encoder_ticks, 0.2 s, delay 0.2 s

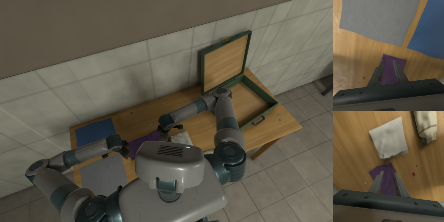R joints 67 34 -93 130 57 -88 38, 439 -102 101, 13 6 -99, -85 51 -8, 37. L joints 62 42 -89 134 56 -87 26, 429 146 101, 12 -7 -99, 91 42 8, 36. Torso joints 806. Base. Camera -27 19 1168, 51 -17 -84, -37 -93 -4
2807,2440,984,3531,2693,1052,2475,37,2758,2527,1035,3570,2683,1055,2341,36,806,0,0,2048

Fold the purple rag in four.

2796,2401,998,3512,2709,1018,2598,40,2804,2524,1007,3514,2735,1101,2090,36,807,0,0,2048
